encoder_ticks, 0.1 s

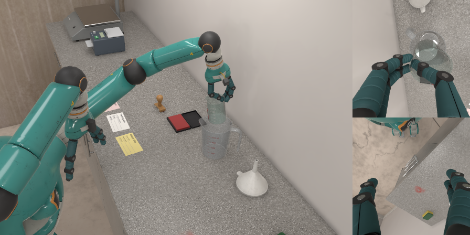R joints 158 37 -71 84 136 -106 3, 299 56 1235, 0 0 -100, 0 100 0, 126, tips 0 -75 146, 12 74 147, -12 74 147. L joints 136 87 -85 55 -91 103 -148, 552 560 1172, 24 17 -96, -76 -58 -29, 0, tips 0 8 144, 12 -5 145, -12 -5 146. Torso joints 409. Camera 779 -524 1914, -28 74 -61, 93 36 1
3849,2472,1241,3006,3601,843,2077,126,0,-75,146,12,74,147,-12,74,147,3592,3041,1077,2675,1013,3224,366,0,0,8,144,12,-5,145,-12,-5,146,409

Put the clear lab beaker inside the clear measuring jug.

3849,2472,1241,3006,3601,843,2077,126,0,-75,146,12,74,147,-12,74,147,3592,3042,1077,2671,1010,3224,361,0,0,-15,130,12,12,136,-12,14,136,409
